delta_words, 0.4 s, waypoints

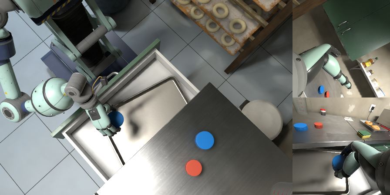R -116 939 127, 35 93 9, 20 3 -98, 59, tips 15 12 124, 21 86 125, 4 85 125, -12 82 121. L 155 581 424, -5 -16 -99, -100 0 5, 96, tips 15 12 123, 21 -106 124, 4 -106 125, -13 -107 122. Camera 1105, 0 98 22, 100 0 0

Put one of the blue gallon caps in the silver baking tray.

R left 6 down 100 away 9 tipaway 0 close 15t500504500i501500501m500495500r500498500 L right 0
